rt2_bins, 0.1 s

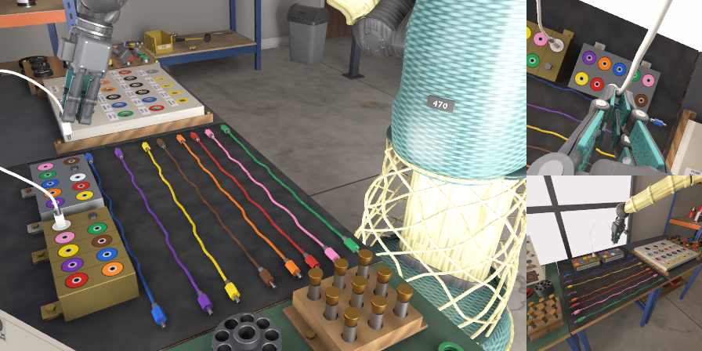R 791 -473 185, 36 -11 -93, -30 -96 0, 8. Base. Camera 1183 323 531, -66 -56 -51, -65 76 0

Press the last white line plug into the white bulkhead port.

0 128 128 115 128 128 124 254 128 128 128
